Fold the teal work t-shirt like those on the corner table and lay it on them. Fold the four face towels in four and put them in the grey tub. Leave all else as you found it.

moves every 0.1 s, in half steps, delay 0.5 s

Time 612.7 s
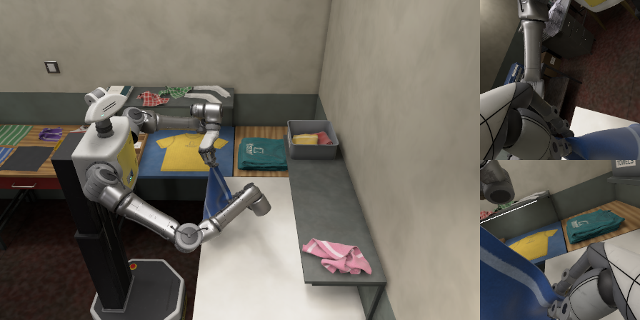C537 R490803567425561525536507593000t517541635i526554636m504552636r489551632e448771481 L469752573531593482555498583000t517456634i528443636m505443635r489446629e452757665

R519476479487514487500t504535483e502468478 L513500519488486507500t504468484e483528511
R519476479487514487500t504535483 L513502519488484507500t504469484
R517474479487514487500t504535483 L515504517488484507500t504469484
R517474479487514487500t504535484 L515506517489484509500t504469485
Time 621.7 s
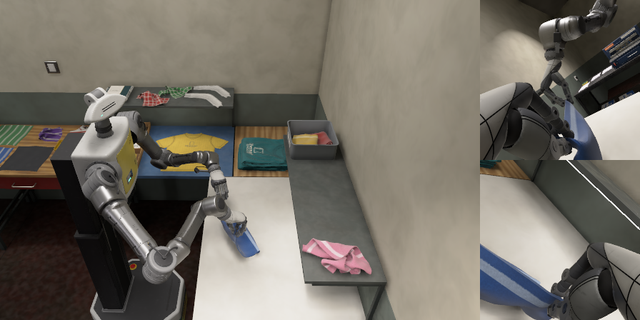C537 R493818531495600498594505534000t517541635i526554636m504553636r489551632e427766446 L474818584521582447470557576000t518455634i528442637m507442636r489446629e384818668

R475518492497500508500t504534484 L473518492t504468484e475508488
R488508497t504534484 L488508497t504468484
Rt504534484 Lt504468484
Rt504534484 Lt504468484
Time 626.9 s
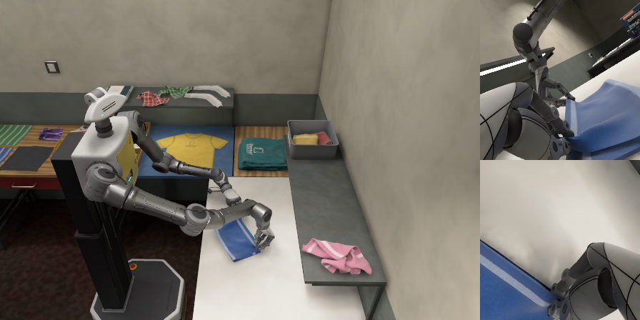C537 R521861548455587479578550537000t517541635i526554636m504552636r489551631e452773507 L495860597529582451457557570000t518455634i528442637m507442636r489446629e388819662

Rt504534484 Lt504469484
Rt503529487i495484493m502492495r500503500 Lt503474488i494517493m499508496r500497501
R496496498t500510495i498501499m502505499r500510501 Lt500493496i498499499m499497498r500489502
Rt498489499i501516500m502516500r500520501 Lt497514500i498487500m499488499r500481502
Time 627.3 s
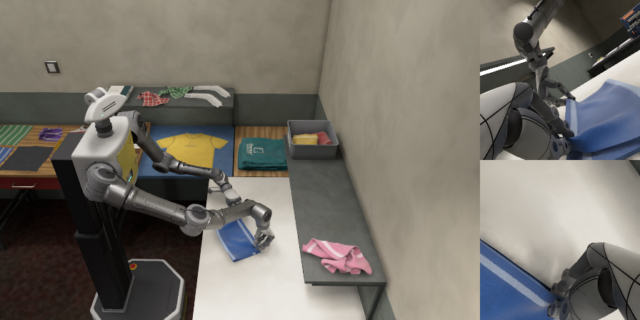C537 R521861547455587479578550537000t517541635i526554636m504552636r489551631e452773507 L495860597529582451457557570000t518455634i528442637m507442636r489446629e389819662

Rt497482500i500520500m500519500r500521500 Lt497520501i498483499m500484500r500486501
Rt497480500i499518499m500515499 Lt496523501i497483499m500484501r500490500
Rt498491500m500510499r500507499 Lt498510500i498492499m500492500r500493500
Ri499503500m500505500
Lt500499500i500501500r500498500
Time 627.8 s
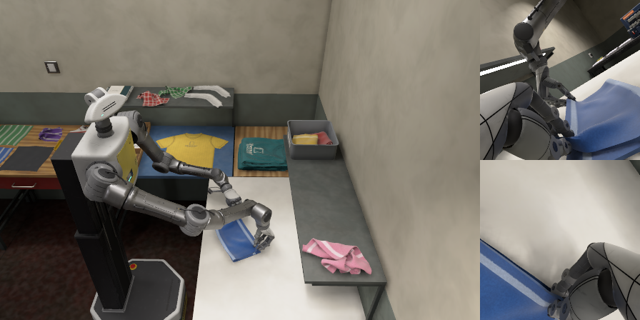C537 R521861547455587479578550537000t517542634i526555636m506554636r489555632e452773506 L495860597529582451457557570000t518455634i528441637m507441636r489442630e389819662

Lt500499500
R496496498t500501500
R498494500 L498498500
R500494500 L496498504
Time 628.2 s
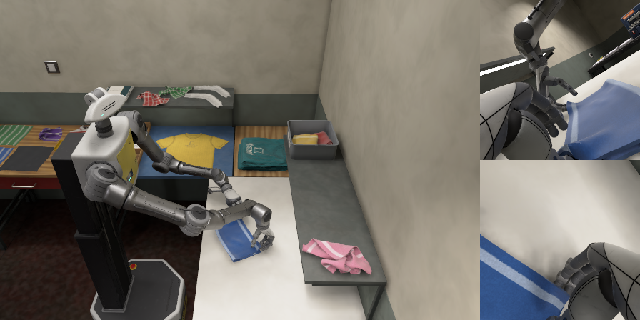C537 R521861547455587479578550537035t514524634i525576635m506574635r489576632e452773506 L495860597529582451457557570038t514477634i525422636m506423635r489425631e389819662

R504492504 L493496511
R508492505 L491494513
R514492503 L489494517
R518492499 L487492521
R524488492 L486490525
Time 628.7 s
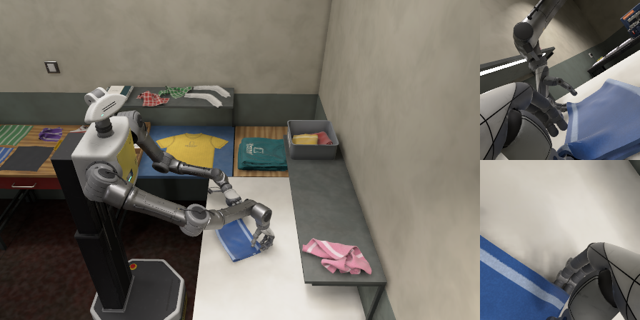C537 R521860548455587479578550537035t514525634i524577636m506577635r489577631e452773506 L495860598529582451457557570037t514476634i524423636m506423635r489423631e388819662

R517488491498500500500e498474606 L484486525
R506490494e494476583 L487486519
Re495490536 L493492509
R494494496500500498500 L498496500
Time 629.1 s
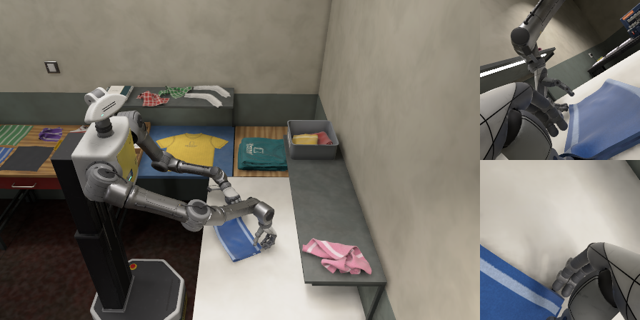C537 R524859548455587479578550537035t514525634i524577636m506577635r489577631e452772512 L494860601530582451457557570037t514476634i524423636m506423635r489423631e387819664

Re500500498
hold
hold
hold
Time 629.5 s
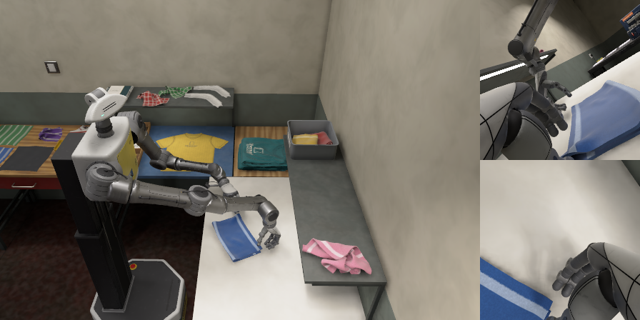C537 R528858547454586478578550537035t514525634i524577636m506577635r489577631e453767529 L491858606530582451457557570037t514476634i524423636m506423635r489423631e384818668

hold
R495488490502500496500t500497500i500502500m500503500r500503500e518496416 L498494500t500502500i500498500m500498500r500498500
R487482481t499494500i500506500m500506500r500506500e522492360 L496490500502500500500t499505500i500495500m500495500r500494500
R480478471504502496500t499491500i500509500m500509500r500509500e511494379 L496488498t499509500i500491500m500492500r500491500
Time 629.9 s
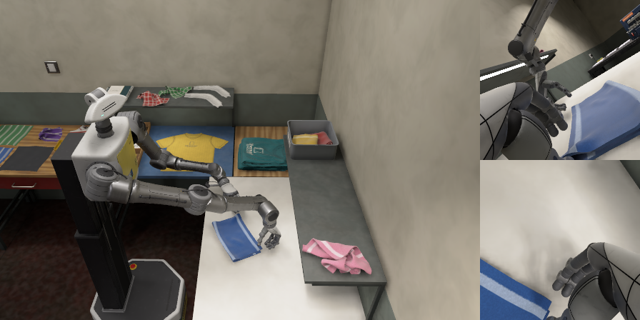C537 R528858547455587479578550537035t514525634i524577636m506577635r489577631e452767530 L491858606529582451457557570037t514476634i524423636m506423635r489423631e384818668

R482478475506502496500t498491500i500509500m500509500r500509500e500498422 L496488500502502500500t498510500i500490500m500490500r500490500
R486476477504502494500 L496486506502502500500t498509500i500491500m500491500r500491500
R486470471505504492500 L497482508504502502500m500494500
R481462459507506489500 L496478506506502504500
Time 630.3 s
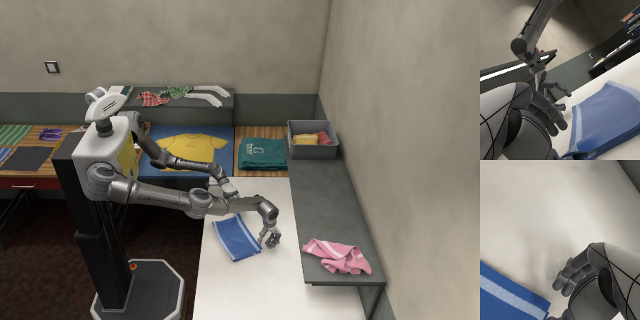C537 R529857547456587478579549537038t514523634i524578636m506578635r489579631e454766523 L491857607529582451457557570039t514477634i525422636m506422635r489422631e384818669

R474456448507508487500 L498472496508502503500
R470456442507508485500 L499468486510504505500
R468456442509508483500 L501468484511506507500
R468456444509510483500 L501468486513504507500
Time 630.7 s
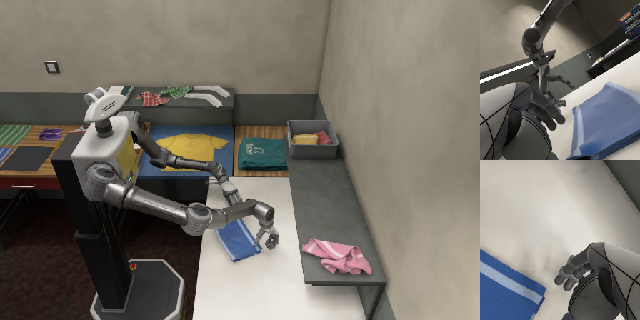C537 R526852542460590481582544537058t513514634i525588636m506588635r489589631e455765500 L491855607529583452458556571062t512488634i525410636m506410635r489409631e384817670

R468458444507510485500 L501470486513504507500
R470462450507508487500e465480430 L501472488510504505500
R482476469e479488461 L499482492
R493492490502502498500e495498492 L498494496502502502500
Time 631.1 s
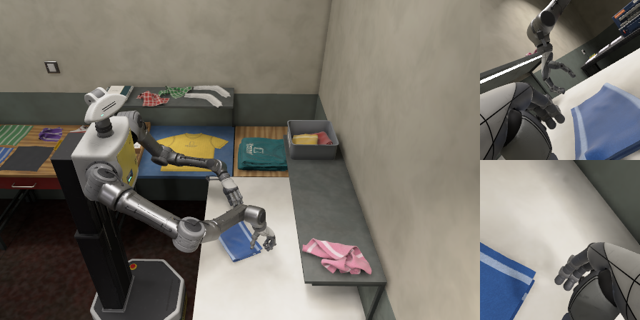C537 R521844532470595487588533534059t512513634i525588636m506589635r489589631e450761477 L491849606524587457458550576065t512489634i525409636m506408635r489408631e385815673

L500498500
L500498502500500500500
hold
R493490492 L497498492502500500500
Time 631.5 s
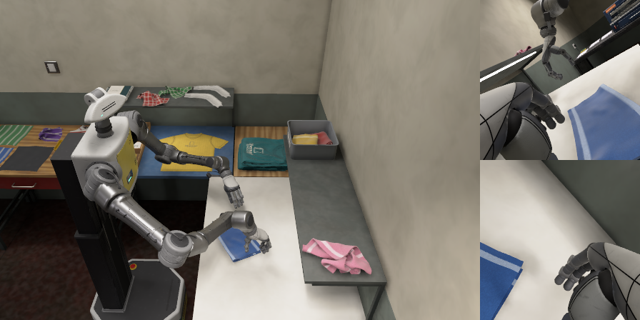C537 R515835521481598494593520530059t512513634i524588636m506589635r489589631e441757457 L491843604519591464458541581065t512489634i525409636m506408635r489408631e391813674

R484464473502504494500 L502498466508502503500
R475438456503508488500 L506500439515502507500
R470428446503510488500 L507500427519502509500e552508448
R470426444503510488500 L507500425521504511500e556504444
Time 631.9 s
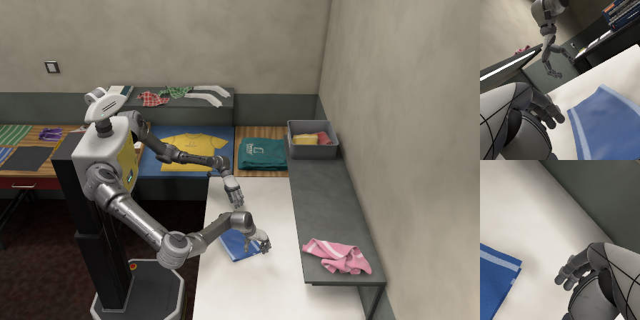C537 R515835521481598494593520530059t512513634i524588636m506589635r489589631e440757455 L491843604519591464458540581065t512489634i525409636m506408635r489408631e392812674

R470426446503508488500 L509500427521504511500
R470426448503508488500 L509502431519502509500
R468426448503508488500 L506514441517500507500
R470426450503510488500 L503526452514500505500
